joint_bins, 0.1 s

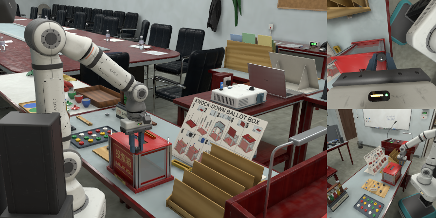R joints 52 -7 138 0 50 92, 239 -232 185, 0 0 -100, -58 81 0, 26. Torso joints 447. Base. Camera -964 -350 755, 95 1 -32, 2 -100 2

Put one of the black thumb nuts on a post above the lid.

128 128 128 128 128 171 1 128 128 128 128
